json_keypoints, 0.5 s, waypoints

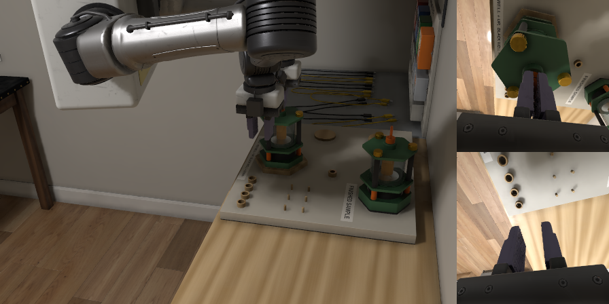R 344 -96 215, 0 0 -100, 95 -30 0, 25. L 397 87 206, 0 0 -100, 97 -23 0, 5. Base. Camera 339 -1117 728, -6 87 -48, 100 4 -6
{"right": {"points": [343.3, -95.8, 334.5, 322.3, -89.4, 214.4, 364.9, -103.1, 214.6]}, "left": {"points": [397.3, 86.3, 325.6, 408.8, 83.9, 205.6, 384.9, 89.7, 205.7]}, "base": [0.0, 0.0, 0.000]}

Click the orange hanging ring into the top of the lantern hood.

{"right": {"points": [343.2, -95.8, 334.8, 322.2, -89.4, 214.7, 364.8, -103.0, 214.9]}, "left": {"points": [397.1, 86.7, 326.7, 417.1, 82.1, 206.7, 376.7, 91.8, 206.8]}, "base": [0.0, -0.1, 0.000]}
